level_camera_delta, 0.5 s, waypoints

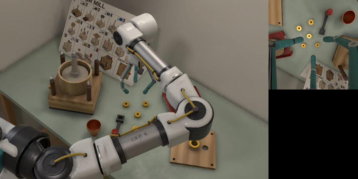R 79 1068 987, -1 100 0, -88 -1 47, 62, tips 0 -37 199, 32 19 200, -33 19 199. Camera 1272, 5 74 67, 100 -7 0

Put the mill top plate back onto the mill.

R678599408500534499501t500500500i500500500m500500500
